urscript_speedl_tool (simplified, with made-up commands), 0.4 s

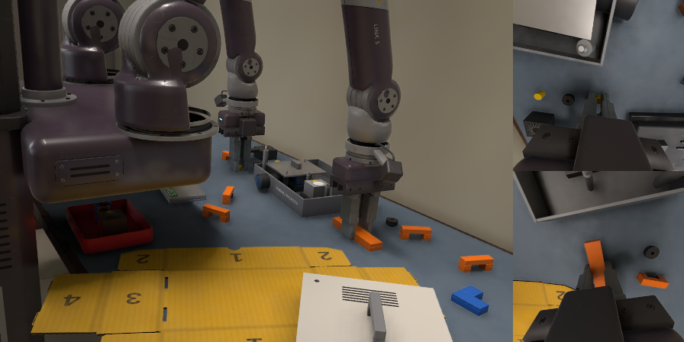R 188 347 776, 0 100 0, 91 -1 41, 23. L -19 347 1094, 0 100 0, -91 0 -41, 12. Base. Camera 360, 2 31 95, 100 -6 0

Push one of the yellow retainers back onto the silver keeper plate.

right: speedl(in_tool([0.000, 0.000, 0.000, 0.00, 0.00, 0.00]), a=5)
right: rq_move(255)
left: speedl(in_tool([0.007, -0.001, -0.081, 0.00, 0.00, 0.00]), a=5)
left: rq_move(255)
set_base([0.000, 0.000, 0.000])
